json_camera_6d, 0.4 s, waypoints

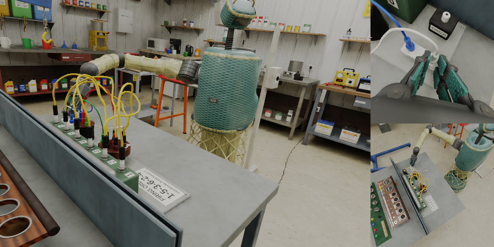R -560 -57 1143, -32 91 -25, -90 -21 40, 18. Base. Camera 467, 11 -93 -34
{"arm": {"position": [-0.560, -0.057, 1.143], "rotation": [-0.311, -0.347, -0.885, -0.895, -0.205, 0.395], "gripper": 0.018}, "base": [0.000, 0.000, 0.000]}

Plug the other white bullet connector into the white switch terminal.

{"arm": {"position": [-0.559, -0.061, 1.144], "rotation": [-0.311, -0.346, -0.885, -0.896, -0.205, 0.395], "gripper": 0.018}, "base": [0.000, 0.000, -0.001]}
